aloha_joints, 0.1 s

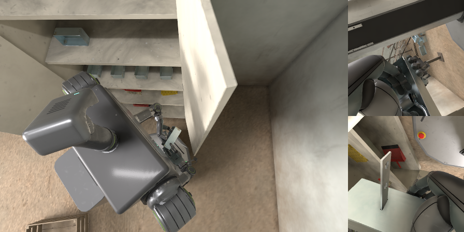R joints -18 -4 55 76 -80 48, 177 3 684, 11 91 39, -12 40 -91, 85, tips 18 6 148, 25 109 149, 5 109 149, -15 110 145, -33 107 130. L joints -13 -4 71 -120 100 -27, 220 26 685, 29 -90 -33, 95 30 3, 42, tips 18 -25 149, 28 -85 149, 8 -86 149, -12 -48 79, -26 -47 71. Torso joints 880. Camera 182 -205 1994, 12 25 -96, 75 -65 -8
[-0.229, -0.064, 1.239, -2.103, 1.752, -0.473, 0.37, 0.018, -0.025, 0.149, 0.028, -0.085, 0.149, 0.008, -0.086, 0.149, -0.012, -0.048, 0.079, -0.026, -0.047, 0.071, -0.308, -0.067, 0.956, 1.319, -1.401, 0.831, 0.75, 0.018, 0.006, 0.148, 0.025, 0.109, 0.149, 0.005, 0.109, 0.149, -0.015, 0.110, 0.145, -0.033, 0.107, 0.130, 0.880]

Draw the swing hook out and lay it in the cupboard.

[-0.230, -0.065, 1.240, -2.104, 1.753, -0.472, 0.37, 0.018, -0.025, 0.149, 0.028, -0.086, 0.149, 0.008, -0.086, 0.149, -0.012, -0.048, 0.078, -0.025, -0.046, 0.071, -0.308, -0.067, 0.957, 1.321, -1.402, 0.825, 0.62, 0.017, 0.039, 0.145, 0.025, 0.089, 0.149, 0.006, 0.098, 0.148, -0.014, 0.104, 0.145, -0.033, 0.107, 0.130, 0.880]
